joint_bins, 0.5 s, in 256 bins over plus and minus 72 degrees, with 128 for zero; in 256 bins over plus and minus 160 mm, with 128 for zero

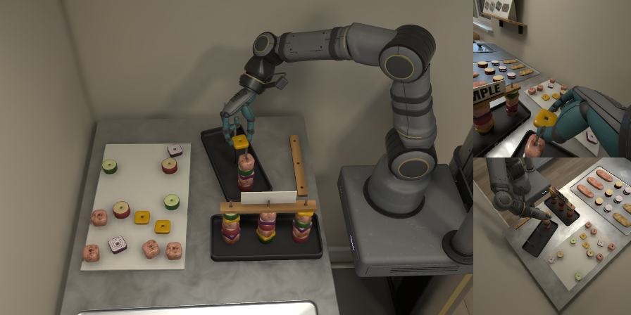R joints 7 9 -26 109 55 68 -63, 443 -56 184, -13 48 -87, 96 28 1, 19, tips 13 17 104, 12 59 105, 5 38 53. Torso joints 532. Base. Camera 486 774 1055, -3 -66 -75, -100 3 1

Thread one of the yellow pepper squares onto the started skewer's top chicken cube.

128 127 128 130 128 128 126 15 126 122 129 127 134 130 128 128 128 128 128 128 128
